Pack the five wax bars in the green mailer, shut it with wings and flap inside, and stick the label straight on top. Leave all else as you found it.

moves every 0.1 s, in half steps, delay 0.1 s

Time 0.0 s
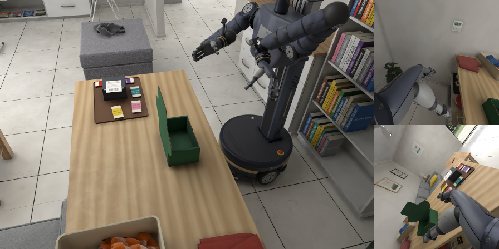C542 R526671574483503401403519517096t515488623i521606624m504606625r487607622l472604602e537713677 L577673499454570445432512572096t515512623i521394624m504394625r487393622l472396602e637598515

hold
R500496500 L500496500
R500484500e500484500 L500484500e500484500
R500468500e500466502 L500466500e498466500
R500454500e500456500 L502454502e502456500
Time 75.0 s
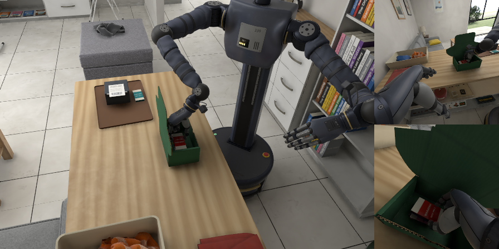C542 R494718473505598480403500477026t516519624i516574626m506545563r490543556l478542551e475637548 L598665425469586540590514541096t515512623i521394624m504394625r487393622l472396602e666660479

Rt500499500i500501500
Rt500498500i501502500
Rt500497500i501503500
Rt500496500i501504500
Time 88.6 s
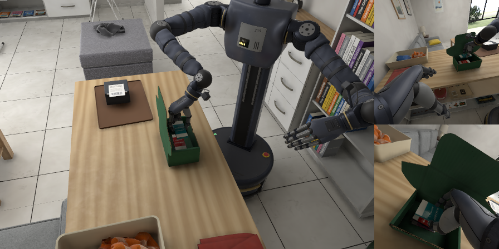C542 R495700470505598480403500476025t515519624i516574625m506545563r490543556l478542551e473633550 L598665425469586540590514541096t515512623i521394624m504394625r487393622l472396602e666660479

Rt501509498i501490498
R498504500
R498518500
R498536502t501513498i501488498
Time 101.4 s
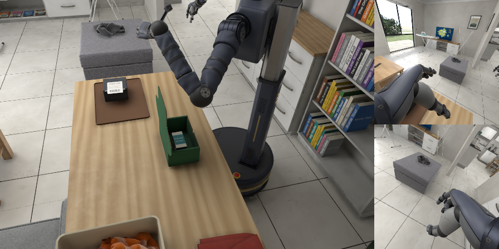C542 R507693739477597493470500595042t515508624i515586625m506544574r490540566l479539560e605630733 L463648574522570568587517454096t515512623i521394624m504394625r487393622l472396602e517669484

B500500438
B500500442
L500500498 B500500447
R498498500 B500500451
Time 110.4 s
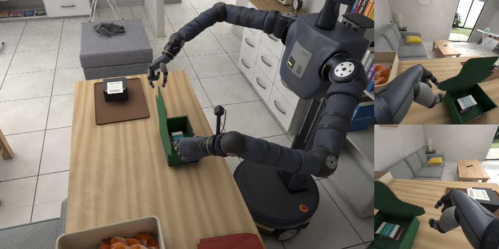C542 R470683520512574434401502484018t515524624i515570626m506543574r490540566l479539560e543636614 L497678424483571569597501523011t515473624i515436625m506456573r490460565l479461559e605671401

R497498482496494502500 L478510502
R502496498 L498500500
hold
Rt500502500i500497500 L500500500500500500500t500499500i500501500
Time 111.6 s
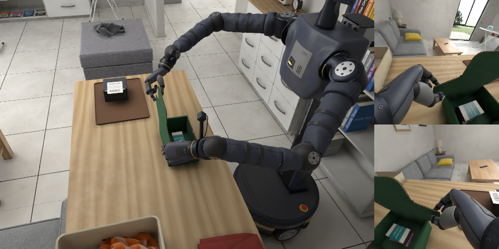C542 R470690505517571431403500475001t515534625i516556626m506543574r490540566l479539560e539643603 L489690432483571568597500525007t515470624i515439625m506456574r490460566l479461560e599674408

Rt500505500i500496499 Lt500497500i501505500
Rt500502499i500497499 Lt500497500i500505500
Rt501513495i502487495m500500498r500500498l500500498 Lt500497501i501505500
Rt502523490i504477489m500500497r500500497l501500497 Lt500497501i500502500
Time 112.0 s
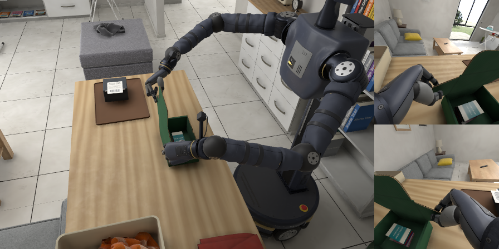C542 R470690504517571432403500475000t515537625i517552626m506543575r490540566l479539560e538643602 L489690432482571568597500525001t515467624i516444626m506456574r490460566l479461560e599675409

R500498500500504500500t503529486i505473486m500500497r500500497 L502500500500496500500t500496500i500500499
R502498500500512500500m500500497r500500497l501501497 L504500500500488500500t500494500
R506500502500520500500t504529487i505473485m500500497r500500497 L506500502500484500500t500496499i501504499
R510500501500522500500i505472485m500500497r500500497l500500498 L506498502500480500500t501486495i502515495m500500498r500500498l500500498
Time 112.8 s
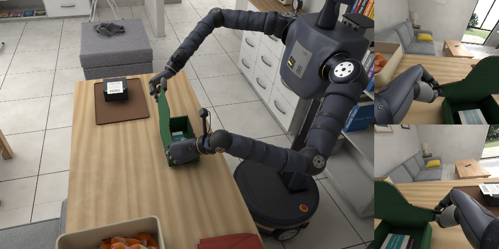C542 R471691505501571430400500498000t514539624i517550625m506544567r491540559l479540554e539639604 L489691432469571563589500545000t514461624i517450625m506456571r490460563l479461558e604678407

R514500499498536500500m500500497l500501498 L510498505502470500500t505473488i506528485m500500497r500500497l501499498
R514498499500536500500m500501498r499501499 L511498507502470500500m500500497r500500497l500500498
R516498497500534500500 L511500509500470500500m500500497l500500498e507518509
R523500494500532500500 L513500511500470500500m500500497r500499497l500500498
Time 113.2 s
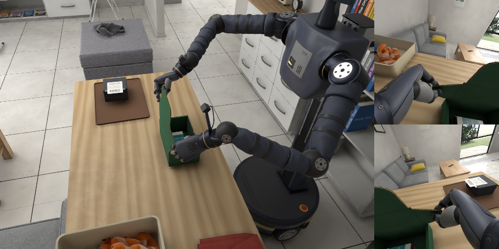C542 R473690505483571431403500524000t513539624i517550625m506544564r490541557l478541552e540646604 L491690433455571555577499564000t513461624i517450625m506456568r490460560l479460555e608682408

R531500489500532500500t507528488m500501499r500501499l500501499e492514471 L515500513500470500500
R540500481500530500500e489508463 L518500522500472500500m500499498l500499498
R544500472500524500500 L522500530500474500500
R541500463500516500500 L523502540500476500500t507474488m500499498r499499499
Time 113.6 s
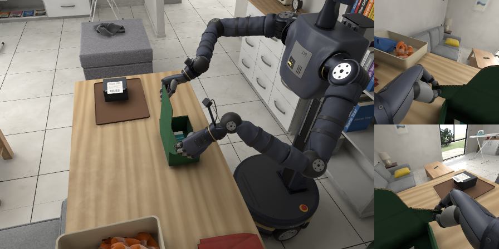C542 R478690505466570438412500548000t513540624i517551625m506545563r490542556l478542551e539649599 L494690435444571543560500580000t513460624i517449625m506456564r490459557l479460552e609686411

R536500459500510500500 L520502544500482500500
R528502454500506500500 L514500545500488500500
R524502452500504500500 L508500547500492500500r500498499l500499499
R525510460498502506500e497514462 L500502548500494500500
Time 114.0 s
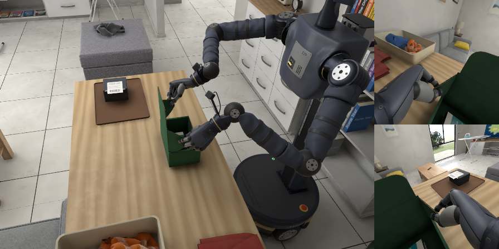C542 R485690499460570441417500556000t517538625i517551625m506545563r490542556l478542551e537652590 L498690441438570534548500587000t516461624i517449625m506455563r490458557l478459551e608691417

R529520470491500513500e504524480 L496504552502498500500
R532530481487496517500t499525488r500501500e512544495 L502510552502502504500t499475489
R533538487486494519500t498525488i507467483e522564504 L510520549501504510500
R531542489486494521500e528572506 L517528534499506516500t496478491i507537482
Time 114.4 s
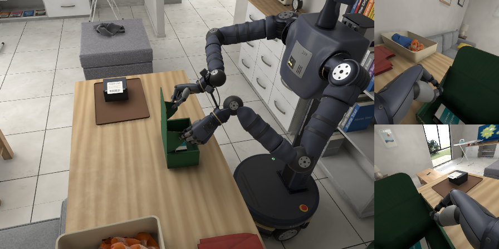C542 R488691494450564442421495561000t521541624i516554626m506545563r490542556l478542551e537657586 L499690448435570528542502591000t520459623i516443627m506455563r490457556l478458551e605694423

R529546488486494519500e532572505 L522534528499508518500
R525550488486496519500e536572503 L520538524498508520500
R519552490486496519500e538570499 L518542524498510520500t495476489i508538481
R517558489487496517500e540568497 L516550521499510518500t494477489
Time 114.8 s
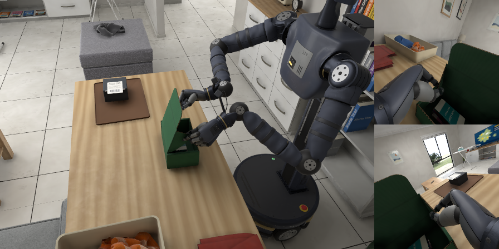C542 R494696495437546437425485564000t522541624i516554626m506545563r490543556l478542550e544672588 L504696451424560523538513592000t521460624i515441627m506455563r490457556l478458551e615700425

R519566492489498515500e545568496 L514560521499510516500t496476488i508538482
R515568493489498515500e549566492 L509568517499508514500
R510560495489500515500e547558492 L506566504499506514500
R508560501493498507500e534540499 L506558497500506506500
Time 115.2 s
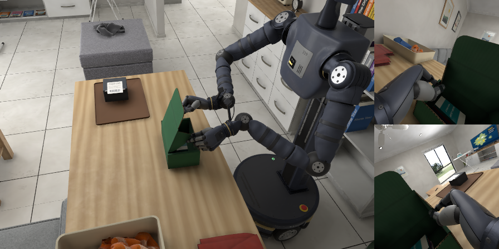C542 R495701495430530435429481568000t526544623i516556627m506545563r490543556l478542550e552685587 L506701453416550523538521590000t528455622i516444627m506455562r490457556l478458551e624704426

R503544508498498502500e519520510 L501522484500504504500t492483491i505522487
Re511510509 L501516488500502500500
L498512496i505522488
R496506502t491516493i503483491l500500501 L498510502
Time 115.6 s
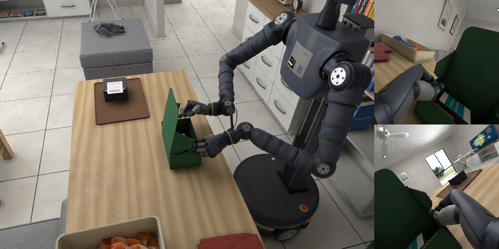C542 R497709496428522434431479569000t527547622i518545623m506545563r490543556l478542550e557691587 L508708452414545525539525589000t527452621i518455623m506455562r490456555l478458550e629705426

R498506502t491515494i503484492m500499501
Rt491516493i503483491r500500501l501499501 Lt490489496i503515493r500501501l500500501
Rt490508497i502490496m500499502l501499501 Lt494491497i502512494
Rt492519491i505477487m500500501l501500500 L500502500t494499499i500504498m500501503r500502502l501501502
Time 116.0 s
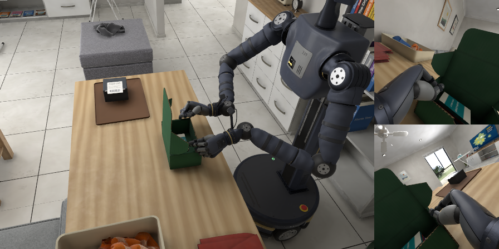C542 R497709497428522434430480569000t527547622i518546624m506545563r490543557l478542552e557690587 L508708452414545525539525589000t527453622i518455624m506455562r490457555l478458551e629705426

Rt492518491i505477487m500501499r500500499 L500496498t493511501i497488502m500502507r500502506l502503504
Rt491514494i504482491m500501498r499501498l500501498 Lt492519502i496479503m500499508r500503507l501502505
Rt490505498i501492496m500501497 L500496500i496482502m500500506r500501507
Rt490496501i499500500r500501498 L506494500t493510501m500500502l500500502
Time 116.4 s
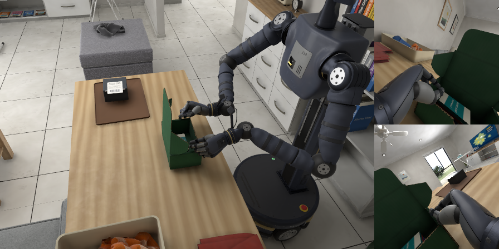C542 R496709497428522434430480569000t527547622i518545624m506545563r490543556l478542550e557690588 L508707452415545525539524589003t521466623i515439626m506455570r490460562l479460556e629705426

R500504496t490497500m500499501r500499501l500499501 L516492501m500500502r500500502l500500502e509496491
Rt491497500i499499500m500499504r500498503l501499503 L530486504m500500502r500500502e519496488
Ri498498499m500499505r500498504l501499503 L540476503498502500500l500500502e524492482
Ri498499500r500499503l501499503 L537458485493508491500t499500501e518472453
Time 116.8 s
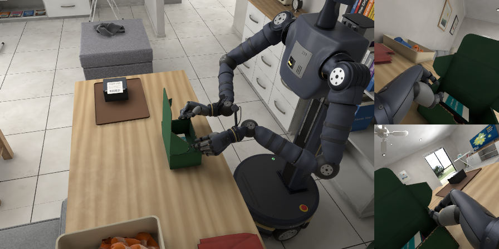C542 R496709497428522434430480569000t527543622i517546624m506545564r490542557l478541552e557690587 L513704453415545525539524589012t516472623i515434626m507456573r490460566l478460558e632704424

Rt492498500m500499502r500500502 L531440466489516483500m500501501e507444420
R498502498m500500502 L522428452488520479500e496420401
Ri497500500 L516424447486524477500t500499500e492402399
R500502500t492497500m500500501 L512422449486526475500e491392409
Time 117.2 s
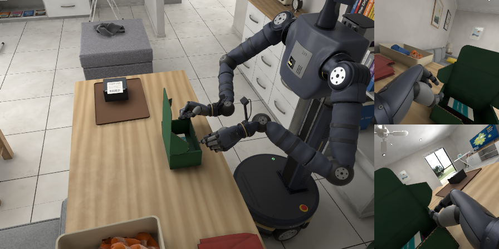C542 R496709497428522434430479569000t526543621i517547624m506544567r490542560l479540554e557690587 L520691445424558531552525581011t515472624i515434626m507457574r490460566l478460559e634693409

Rt493497500l500500501 L510424453486524475500e492392425
Ri497500500 L503428462484524475500
Ri497501500 L494434475486524475500
R498502500t494498500 L485442489486524475500
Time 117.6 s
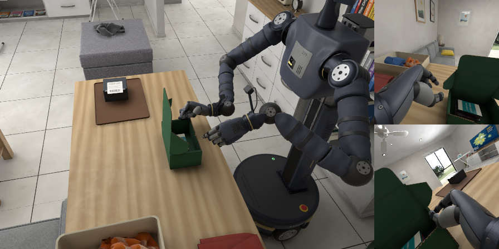C542 R497709497428522434430479569000t525541621i517548625m506544568r490542560l478540555e557690587 L522675436443574535570523567011t516471624i515434626m507457574r490460566l478460559e632671392

L478448502486524475500
Rt495499500 L473450514486524475500
L468454519486524475500
Rt495504499i498496498m500500501r500499501 L466456521486524475500
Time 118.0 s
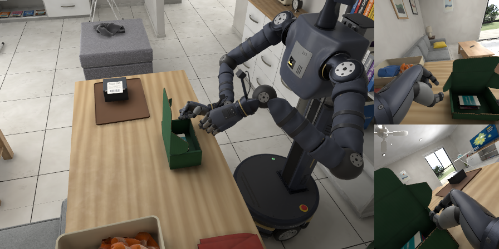C542 R497709497428522434430479569000t524539621i517548625m506544568r490542560l478540555e557690587 L518664437465587535585514551011t516471624i515434626m507457574r490460566l478460559e620661391

Rt495505500i499496498 L464456525486524477500
Rt494505500i499495498 L459462537484524477500
Ri500495498r500500501l501499501 L454474552486522477500
Rt493506499 L448492568489516483500
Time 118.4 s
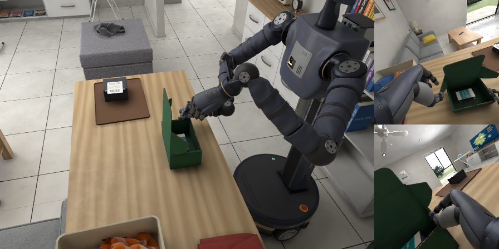C542 R497709497428522434430479569000t524540622i517547624m506544569r490541561l478540555e557690587 L511656443488595529594502534011t516471624i515434626m507457574r490460566l478460559e600654397

Ri500494498 L445510580491512487500
Rt493507499 L447522582495508492500
L449526582496506496500
Ri501492497 L451530582496504496500e451494562
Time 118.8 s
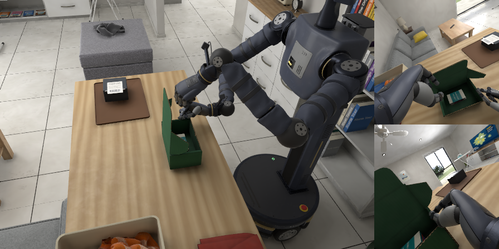C542 R497709497428522434430480569000t523541623i517549625m506544569r490541562l479539556e557690587 L499658460500597525596494525011t516471624i515434626m507457574r490460566l478460559e582649411

L453528580496504496500e455490562
Rt493506499 L463522565498504498500
L474516544498502500500
L488508519
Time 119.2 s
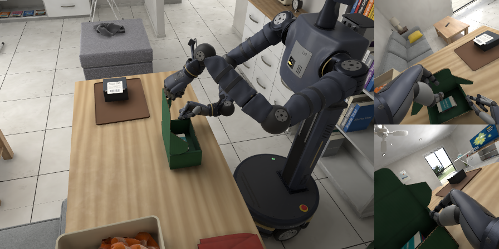C542 R496709497428522434430480569000t523542624i517549625m506544569r490541562l479539556e557690587 L490664476503597522597491522011t516471624i515434626m507457574r490460566l478460559e572648424

L498504504500500500500
hold
hold
hold
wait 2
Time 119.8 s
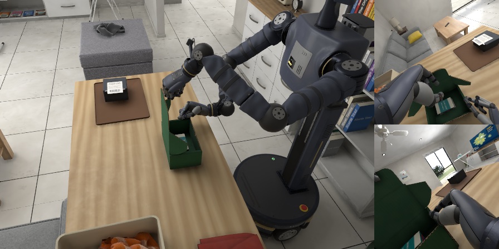C542 R496709497428522434430480569000t523542624i517550625m506544569r490541562l479539556e557690587 L490664477504597522597491522011t516471624i515434626m507457574r490460566l478460559e571648427

L498500498
hold
Ri502490496
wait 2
R500496504t492502499i501493498m500500501 L510494497t500505500i499495500
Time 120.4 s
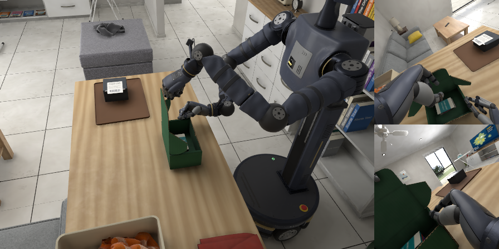C542 R496709497428522434430480569000t523543624i517550625m506544569r490541562l479539556e557690587 L489664477504597522597491522011t516471624i515434626m507457574r490460566l478460559e571648427

R501488510t492493500i499504500m500500503r500500502l500500502e507502513 L525486492
R497472518502498496500t492484501i498515501m500500504r500499503e512504525 L532486477506492504500
R492454525505496492500t494483501i498521501m500500504r500499503e513504535 L532494454511482509500
R484442527507496487500i499514500m500500502r500500502l500500502e511500537 L527504438515474513500
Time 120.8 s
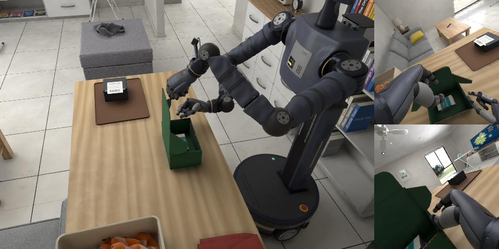C542 R496706499429524434430480568000t517536624i516555626m506544572r490540564l479539558e559691590 L493662475501597524597493525017t515476624i514430626m507457574r490460566l478460559e573649423

R476436524511494483500e500488530 L522508434517472515500
R474440520514492481500r500500501 L517510435519472516500
R479448516514492479500 L517512437519470516500i499500500
R483458511514492479500 L517516437517470515500
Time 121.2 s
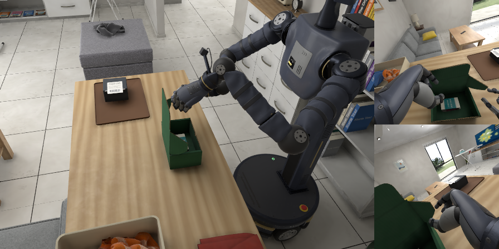C542 R491693505437540433424484563017t515525625i515569626m506544574r490540566l478539559e558688598 L498664459482592535589500546018t515476624i514429626m507457574r490460566l478460559e585656411

R485466509514492479500 L517518437517472515500
R487472507514492479500 L517524437519472516500
R490478505514492477500 L517532437519470516500
R492480505514494477500 L517544437517470513500e566530473
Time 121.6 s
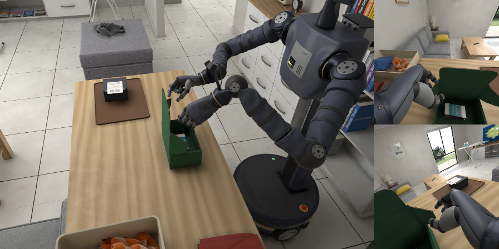C542 R489686506449556435418491557017t515524625i515569626m506544574r490540566l478539559e552680600 L502668446463583541576502565018t515476624i514429627m507457574r490460566l478460559e598664403

R492482505514494479500 L515556439517470515500e568532478
R492484505512494481500 L515558445517474515500
R494488503509494485500e484472501 L514554455513478511500
R496492502505496492500 L508536471507486507500
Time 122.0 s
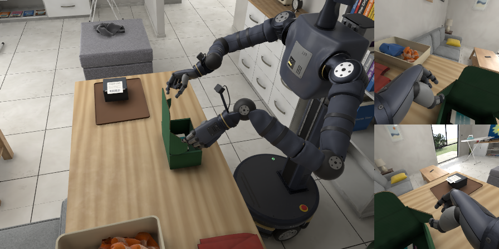C542 R487683507461569438415499552017t515524625i515569626m506544574r490540566l478539559e548674599 L504679433445573541561500580018t515476624i514429627m507457574r490460566l478460559e612671398

L503516490
L500504500500498500500
L500500502
Rt500502500i500498500 Li499502500
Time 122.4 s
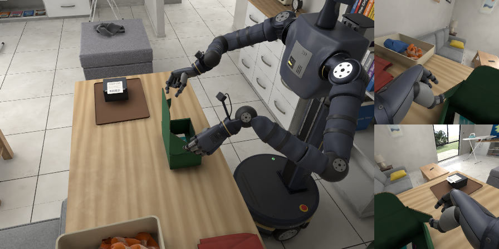C542 R487683508464570439414500551017t515524625i515569626m506544574r490540566l478539559e547671599 L505683431442571540557500582018t515476624i514429627m507457574r490460566l478460559e617674398

R498504496t500506500i500494500 L498504504t500496500i500509500
R495512490500498500500t500506500 L493512509500500502500i500510500
R490522481t500506500i500494500 L489524515500498502500t500496500i500510500
R484532473500498502500t500505500i501494500 L482532523500498502500t500496500i500509499
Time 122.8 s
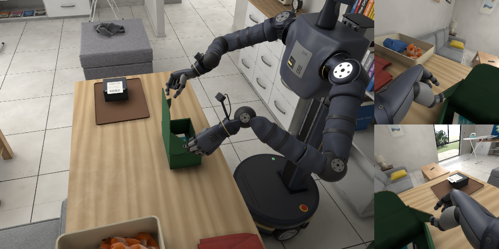C542 R486684506464570439414500550009t515530625i515564626m506544574r490540566l478539559e547672598 L504684432441570540557500582010t516473624i515438627m507457574r490460566l478460559e616675399

R484532473500498502500t500505500i501494500 L482532523500498502500t499496500i500509498
R488524479t500505500i501494500 L487526517500498502500t499496500i500507499
R493512487500498502500t499505500i500494500 L493514509t500496500
R498504496t499505500i500494500 Lt500496500i500502500
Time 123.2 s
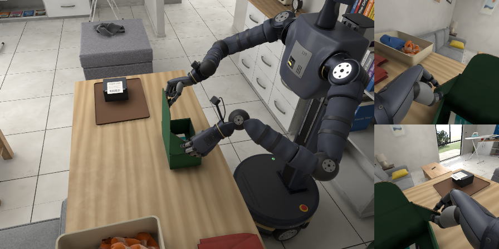C542 R483691501464570438413499549000t515536625i516557626m506544574r490540566l478539559e547674593 L500691436440570539556501583001t515468624i516447626m507457574r490460566l478460559e614679403

Rt500506499i500495499 L502500502t500495500
Rt501506498i501492498 Lt500495500i500502499
Rt502517493i503483493m500500498r500501498l501500498 L500500500t500495500
Rt503527487i505475487m500500497r500500497 Lt500493498i501508498r500500499
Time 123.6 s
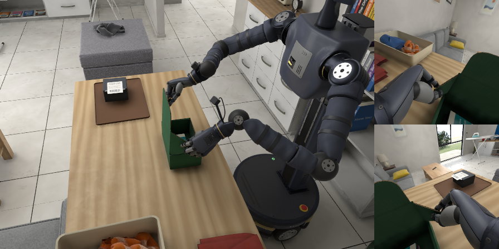C542 R483691501464570438413499549000t515538625i516552626m506544574r490540566l478539559e547675593 L501691436440570539555501583000t515464625i517448626m507457574r490460566l478460559e613680403

R506500497500502500500t504529486i506473485m500500497r500500497l501500497 L502500504500496500500t502482493i503517493m500500497r500500497l501500498
R513500491500504500500t504527487m500500497r500500497 L505500512500492500500t503473488i505526487
R522500482500508500500m500500497r500500497l500500498 L508500525500490500500t503473487i506528485m500500497r500500497l501500497
R530500472500510500500m500500497r500500497l500500498e495506467 L507498535500490500500i506529485m500500497r500500497
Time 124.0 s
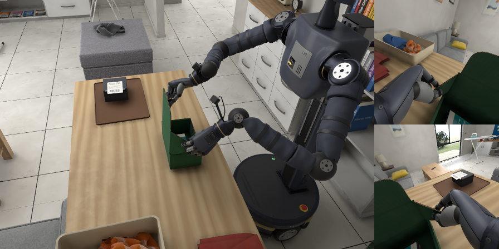C542 R484691500463570439414499551000t515541624i516552626m506544570r490540562l479539556e547675592 L501691438438570537552501585000t516462624i517449625m507457572r490460564l479460557e613681404

R531500464500508500500 L503500540500492500500i506529485m500500497r500500497l500500498
R525500460500508500500t502527487m500500497r500500497l500501498 L499500542500494500500m500500497r500500497l500500498e476510524
R522504458498506502500 L498504544502496504500t501474488m500500497r500500497l500499498e482512523
R524510456498504506500t500526488m500500497r500501498l500501498 L502512544501498508500
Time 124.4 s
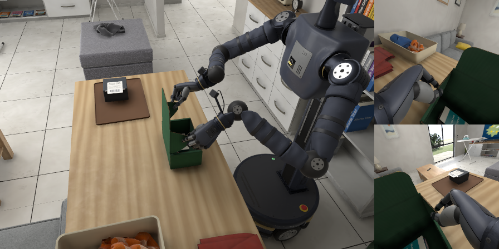C542 R489691494457570443419498558000t518541624i516555626m506544566r490540559l479540554e546677584 L502691444435570530545503589000t518462624i516448626m507457568r490460560l479460554e609684409

R525516464495500508500t498524489i506469484m500500497l500501498 L507518537501502508500t498475489m500500497r500499497l500499498
R524520474495496508500 L510520525501504508500
R520518480496492506500t496522490i507467484m500501499r499501499l500501499 L508518519501506506500t496476489i507534483m500499498l500499498
Rt499525488 Lt496475489m500499498r499499499
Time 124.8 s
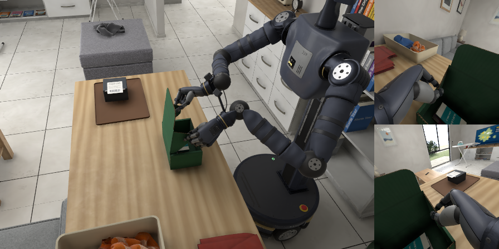C542 R493693491449566445422492563000t520542623i516557627m506544563r490541557l478541552e548680579 L504693447429566526541508591000t520462624i516445626m507457565r490459557l478459552e610688412

hold
Rr500501499
Lt495474489m500499500r500498499
R506508478 L497508516
R506506476 L495508518
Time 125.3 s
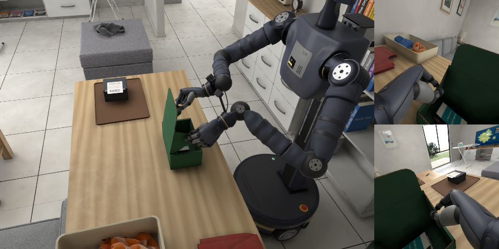C542 R494693491448565445422491562000t520542623i516558627m506545563r490542556l478542551e548681579 L504693447429565526540509591000t519463624i516445626m507455563r490457556l478458551e611688412

R506506472 L494506520506510499500
R509506469496492496500 L494506520t494473488i507535482
R509506469 L494506522504510498500
R506506472 L494504524
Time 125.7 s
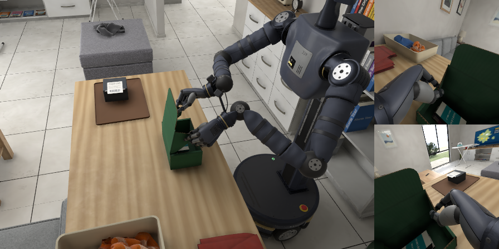C542 R494693489448566445423492563000t523544623i515560627m506545563r490542556l478542551e548681577 L504693448429565526541508591000t519464624i516445627m507455563r490457556l478458551e610688413

R504506478496490496500t495522490r500501500 L492504521504510498500
Lt493473488
hold
hold
R509514487492492505500 L500510520504512502500
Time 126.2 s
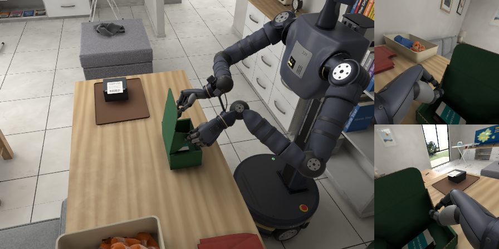C542 R495693488449566445423492563000t524543623i515561628m506545563r490543556l478542551e548681576 L504693448429566526541508591000t519464625i516444627m507455563r490457556l478458551e610689413

R513524489485492513500e514518519 L504518522503510506500t492473488i507536481
R517530489483492517500t493523489e518522522 L510528525503510512500
R517534489482492519500e522526520 L512534525501510516500
R517538489482494521500 L512540523499510516500
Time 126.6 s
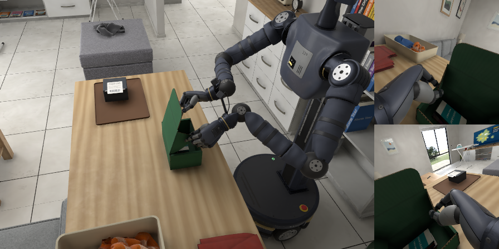C542 R496695488443558442424489564000t524543623i515561628m506545563r490543556l478542551e550684578 L505695449425562525540511591000t518464625i516444627m507455563r490457556l478458551e613691413

R515540491484494521500 L510542521501510516500t492473488
R515542489484494521500 L508544519501510514500
R513544491484496521500e534534503 L507546515499510514500e532512501
R511544491484496519500e542542497 L505544510499510514500
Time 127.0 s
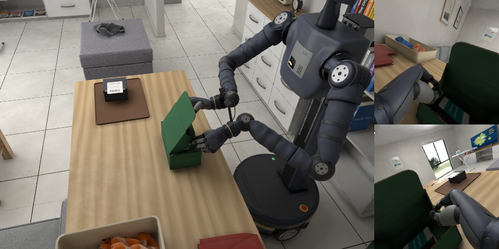C542 R499701489432541439428483567000t522543623i515561628m506545563r490543556l478542551e556690580 L508702450418552523538520590000t516464625i516443627m507455563r490457556l478458551e621696415

R507542493485498517500e547542496 L504540502499510512500
R504534502489496513500e542534505 L502526498
R499526510493494507500e533524517 L500514496
R499518508e519512516 L498508500
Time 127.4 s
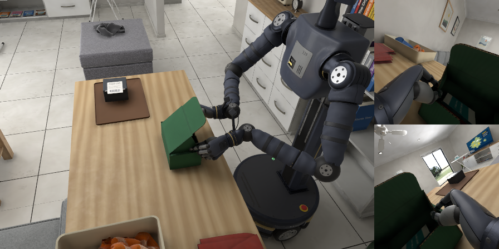C542 R500707490426524438433479571000t519543623i515560628m506545563r490543556l478542551e565699580 L510708449414545523537525589000t513464624i516444627m507455563r490457556l478458551e627697416

Rt500522489 L498506504
hold
hold
L500500502t498486496i503520493
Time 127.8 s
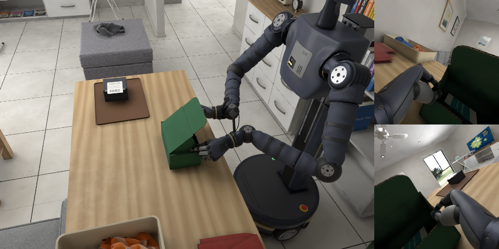C542 R500708492426522437433479571000t519544623i515559627m506545563r490543556l478542551e568700581 L510708448414544524537525589000t513464624i516444627m507455563r490457556l478458551e627697415

L500494500t500499500i500499500
Rt501522489 L498492500t500501500i500498500
R500512494 L500490500t500501499i500497500
L508488501500500500500t500503499i500498499
